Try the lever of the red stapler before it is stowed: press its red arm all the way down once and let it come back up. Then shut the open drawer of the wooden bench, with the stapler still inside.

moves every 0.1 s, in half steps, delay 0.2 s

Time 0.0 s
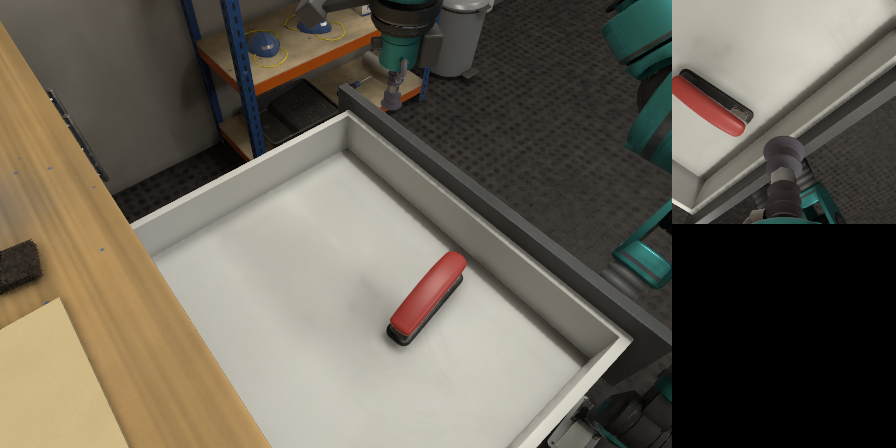C554 R517584354498600497485502599040e566544409

hold
R500512497496496501500
R503530492489488500500
R506540489482480501500
R509544486477476502500
R511544485477474502500
R512542481477474502500e496556522
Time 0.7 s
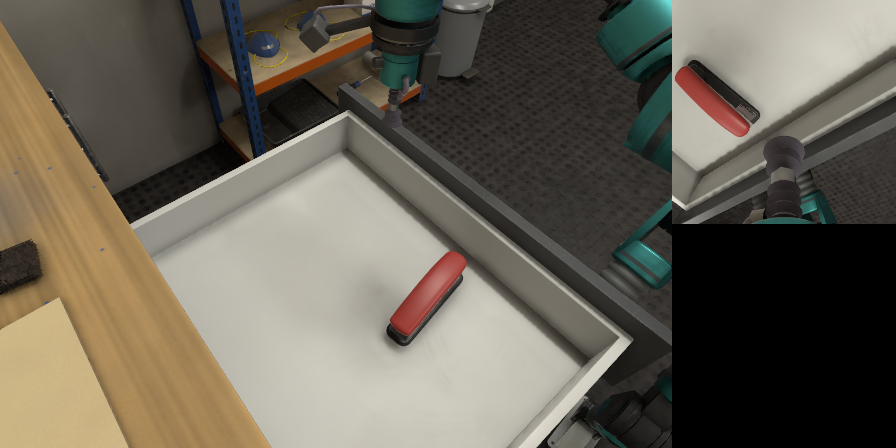C554 R518591352498599487474512596040e565551413

R512540478477474502500
R514538476477474502500
R515538475476476500500
R519538474476476500500
R522540471477474502500
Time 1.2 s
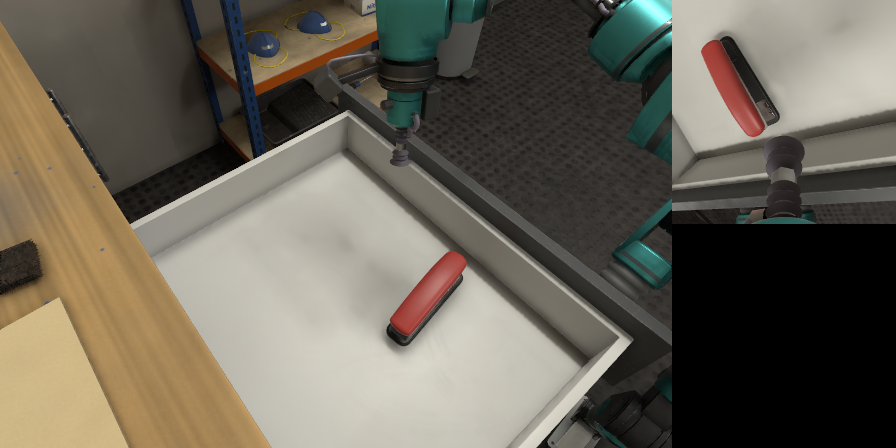C554 R522602346502594466451531582040e565565419

R525544466477476502500
R523540466482480501500
R520532471487486501500
R513520482493492501500
hold
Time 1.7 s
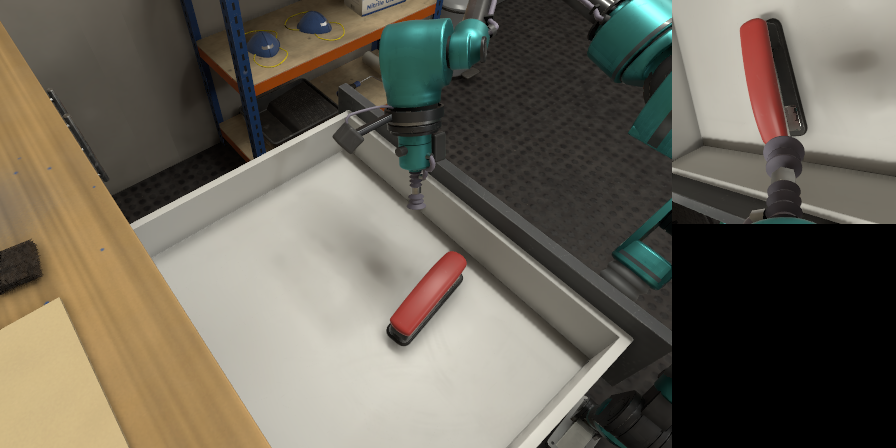C554 R527613337510585449435544562040e565569420

hold
R501502499
R515508489
R531514480
R544524471
R550534465
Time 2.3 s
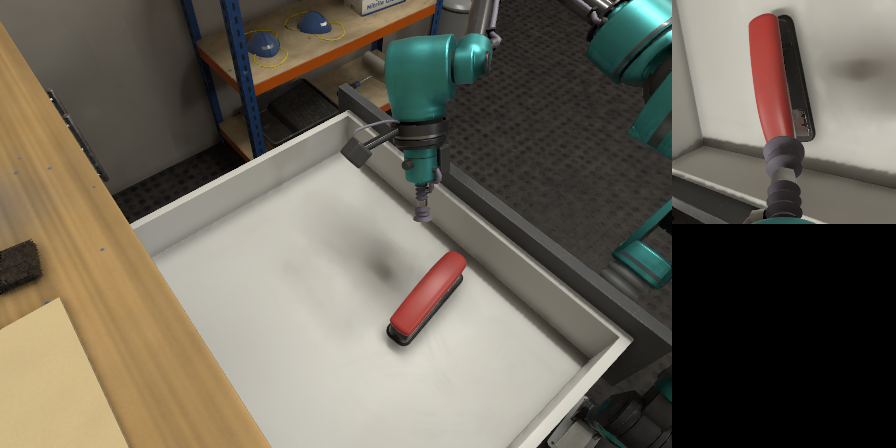C554 R530616335511584447434545559040e564570420

R544542468
R532546476
R516544485
R506538492
R502534496
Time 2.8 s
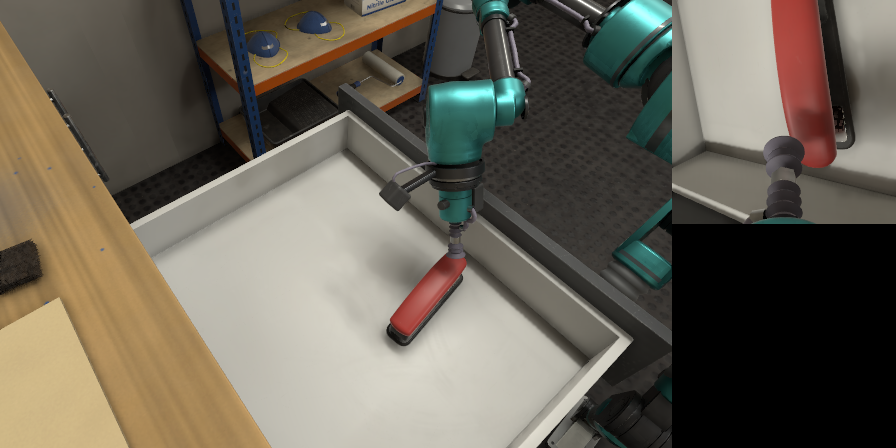C554 R541625326511585448434545559040e561575418

R500532497
R500536500
R500540497
R499540496
R497540497500500497500
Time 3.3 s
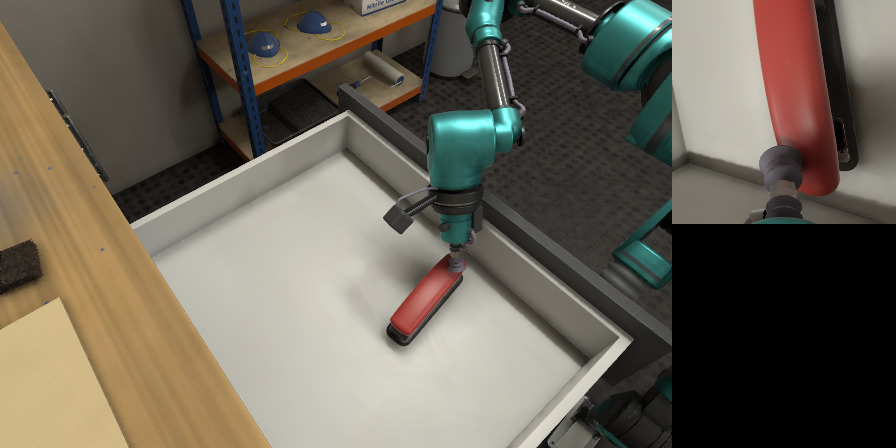C554 R542634325510584447433545559040e559579417

R497536500
hold
hold
R494512505
R493486507
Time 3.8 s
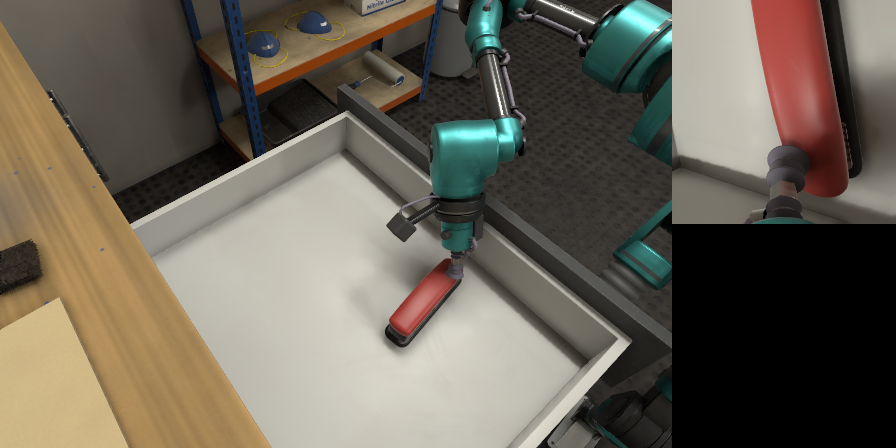C554 R543636324509585447432544559040e558582416

R487454507
R484432509
R471414516497502500500
R462406524499506501500
R460406537501510504500
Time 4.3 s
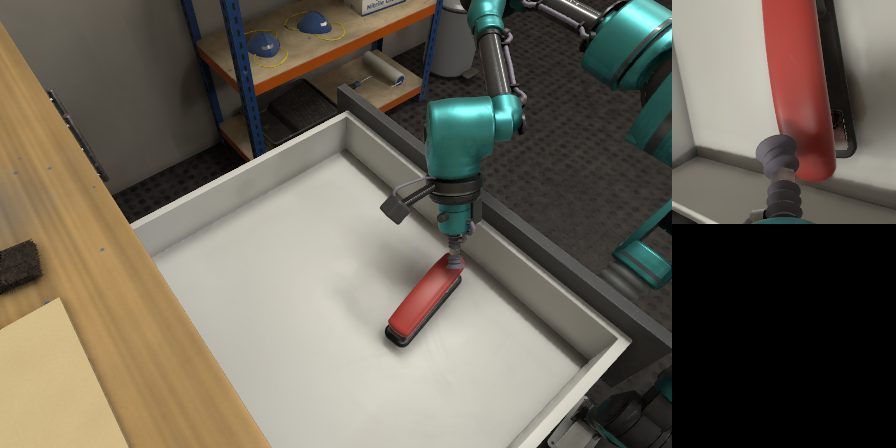C554 R540627326511585448434545560040e560576418

R463410551503514506500
R469420567501518507500
R474432581501520507500
R481450591502522509500
R486466600504524510500
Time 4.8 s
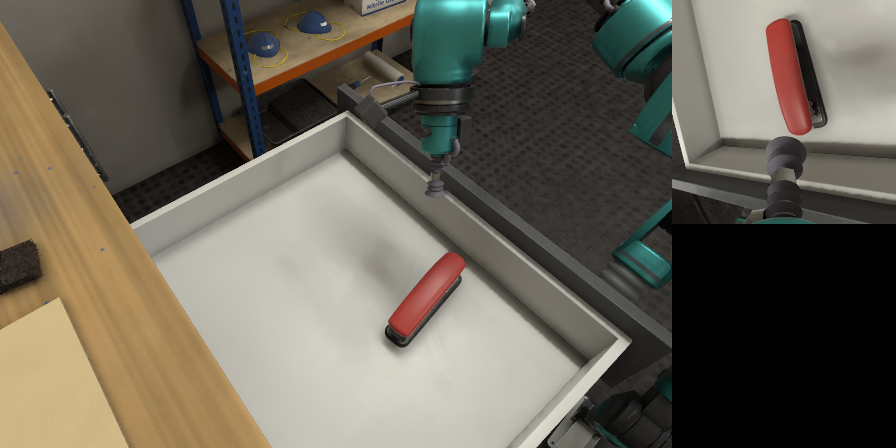C554 R531602338501585447439542567040e571562422

R492484606504524510500
R494502606504526510500e588496522
R499526602504526510500e578524526
R503546598505524509500e571548530
R504564586504522507500e559546522
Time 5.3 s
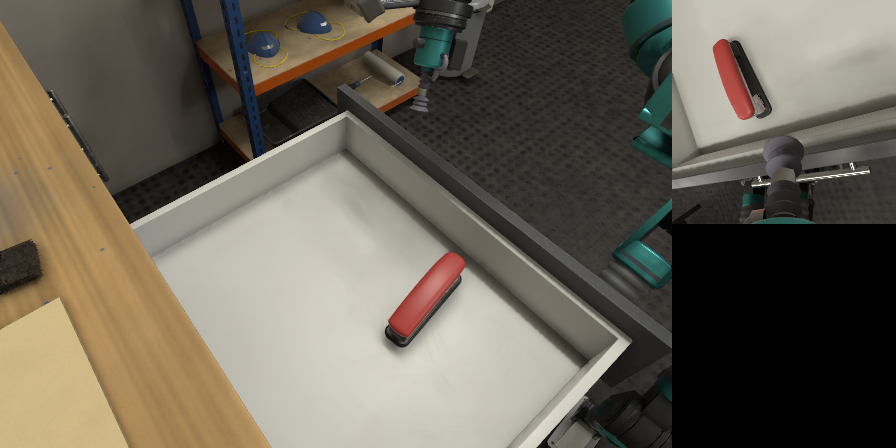C554 R528594366481585451452535581040e597554429

R503578574504520507500e549522509
R502590558504518507500
R501596545503516506500
R500594533504512504500
R501586521503508503500
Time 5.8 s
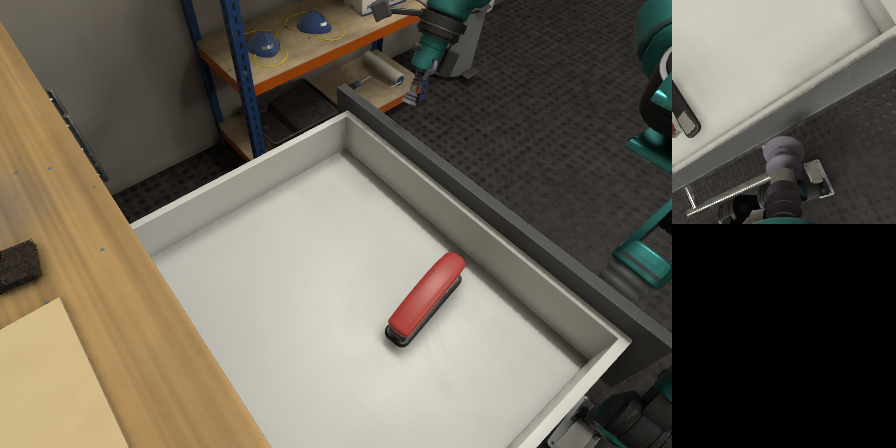C554 R529613388465584459467530590040e612562433

R501568510501504501500
R500548506501502501500e476496498
R500526503
hold
R500500500
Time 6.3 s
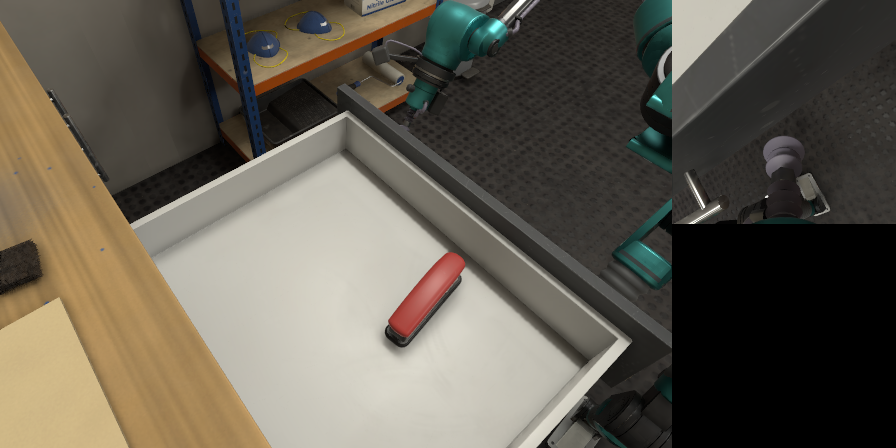C554 R529633394460584462473528592040e608562433

hold
R497500497
R486498488
R473498479
R464498470
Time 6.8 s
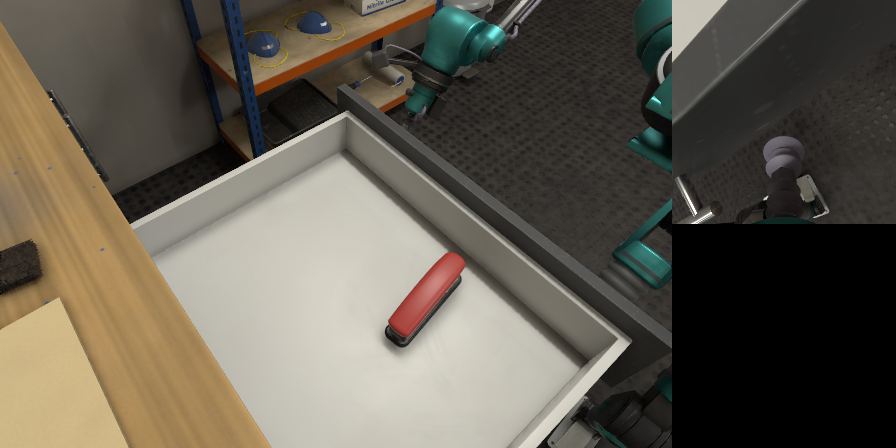C554 R529634394460584463473528592040e607561433

R457500466500502503500
R442498452498502507500
R427498442500504508500e434538496
R419500433500506511500e424556491
R416500430498508515500
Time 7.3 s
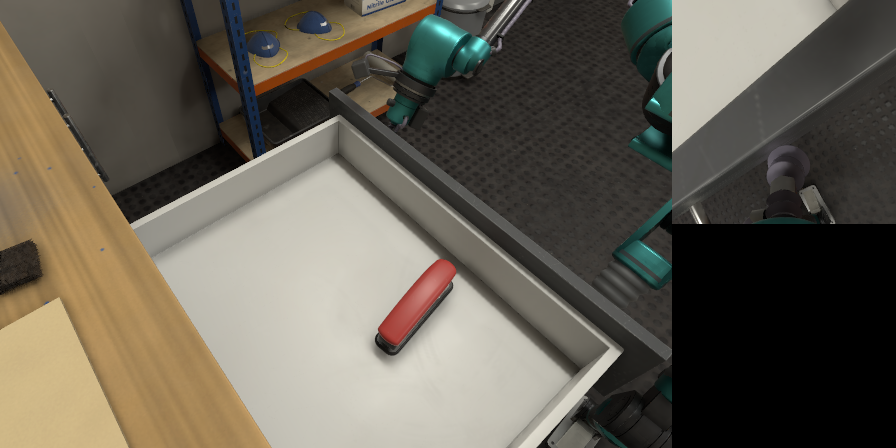C554 R519634386458583463473528592040e596564432

R415500429498510518500
R415500429499510520500
R415500429499510520500
R415498429498510518500
R414498427499512520500
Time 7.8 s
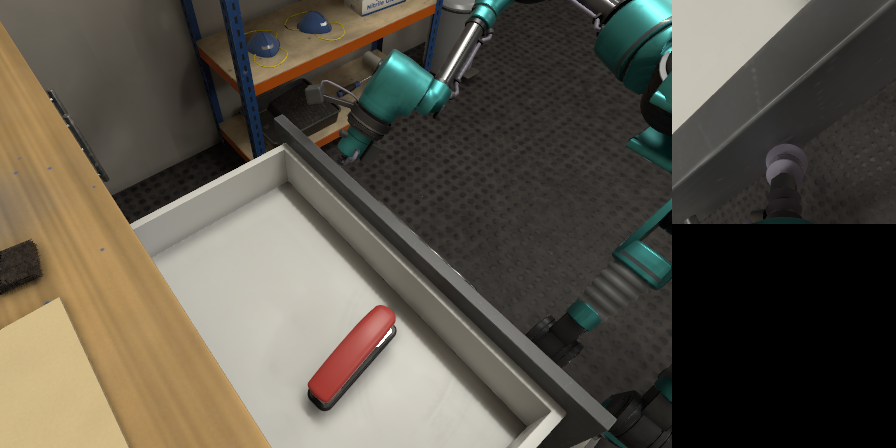C554 R496634368445576466477525594040e575578428

R415498429499512520500
R415500429499510520500
R415500429499510520500
R415498429498510518500e442534420
R416498430499510517500e447530413
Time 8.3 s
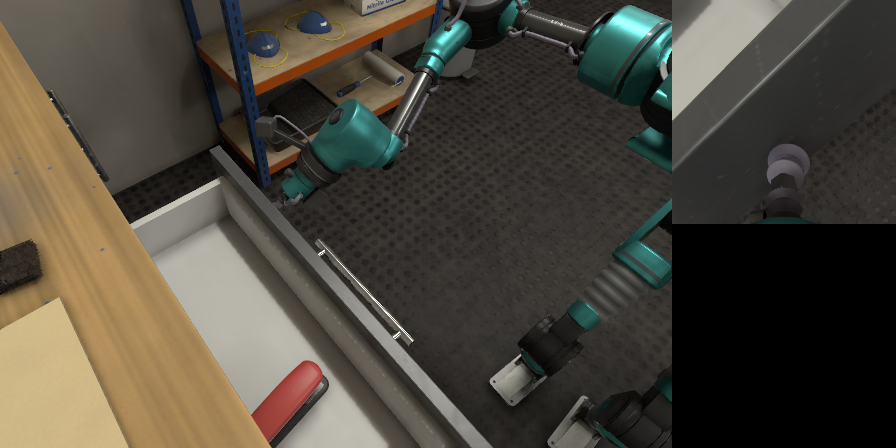C554 R473634349429565472482522596040e554588413

R418498432501508516500e453528408
R421500435499506514500e459524405
R429500441498506510500e468522407
R438500448500504506500
R449500457
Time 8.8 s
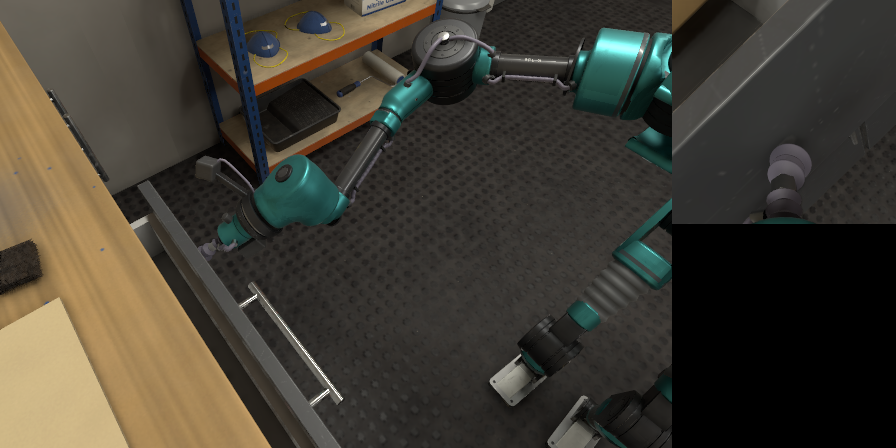C554 R450634331418553478487520597040e540597389

R459500464
R467498473
R478500482
R489500491
R496498496
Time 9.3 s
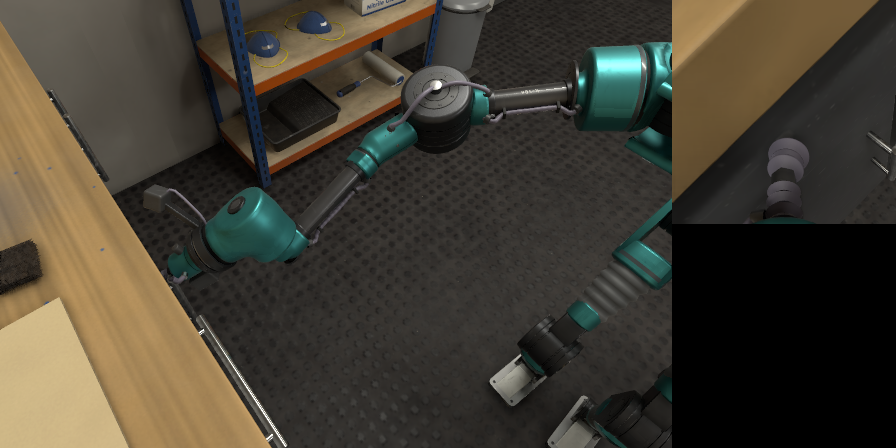C554 R437634321417551480488520597040e535600368

hold
hold
R514500512
R532498525
R548492543
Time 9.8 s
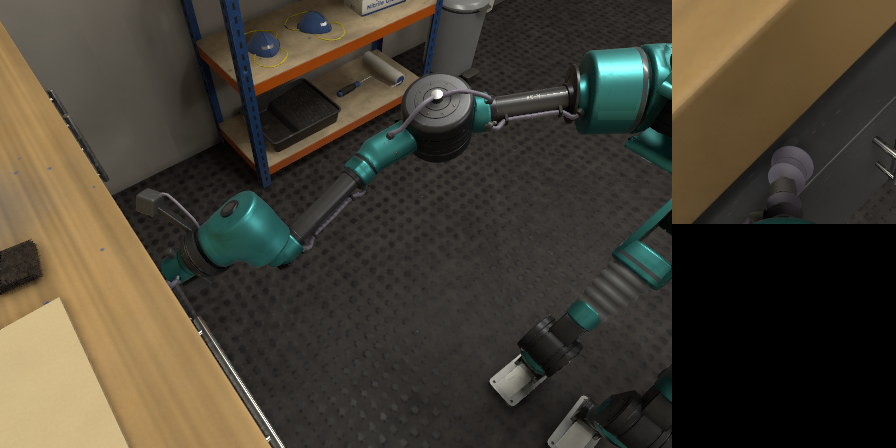C554 R436634320416551480488520597040e535600365

R560484551
R563476553
R560476551
R548476540
R533480530
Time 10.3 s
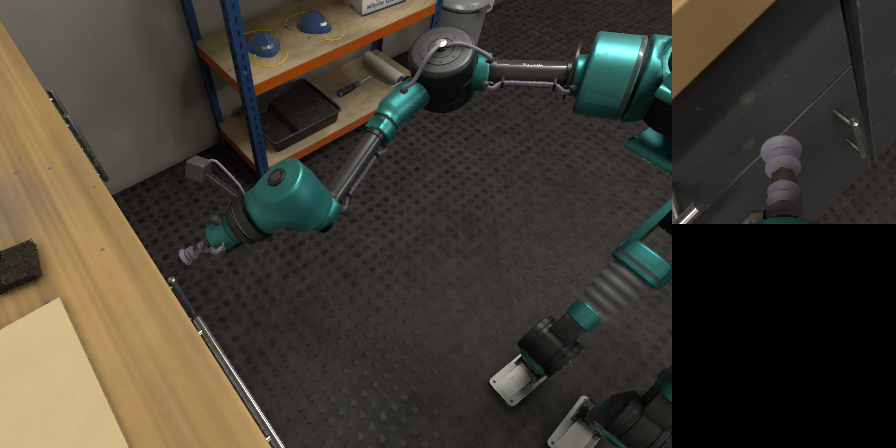C554 R451630332416551480489520597040e540597388

R518488516
hold
hold
hold
hold
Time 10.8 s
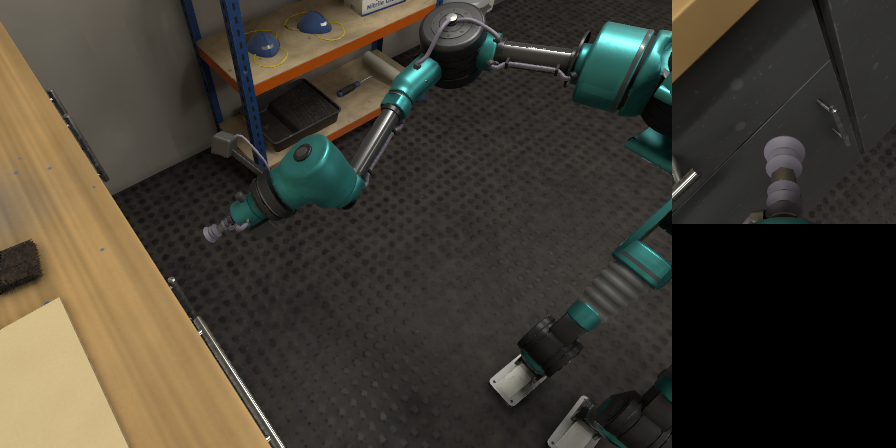C554 R457627337416551480489520597040e544593398

hold
hold
hold
hold
hold
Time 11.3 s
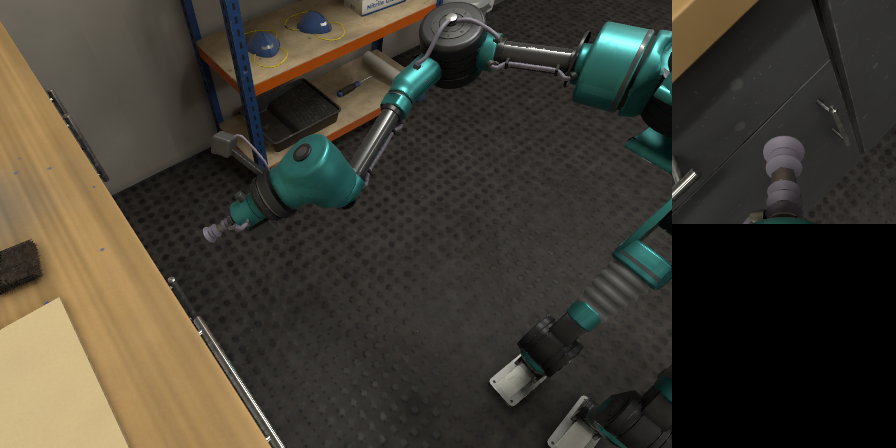C554 R457627337417551480489520597040e544593398

hold
hold
hold
hold
hold
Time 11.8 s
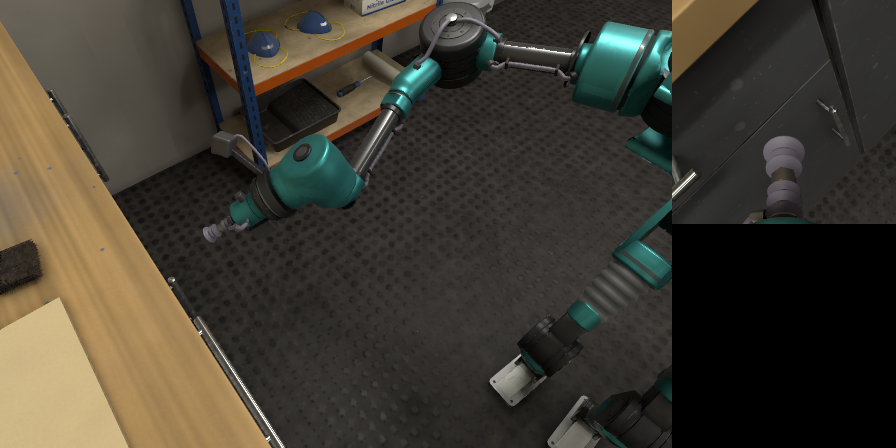C554 R457627337417551480489520597040e544593398

done
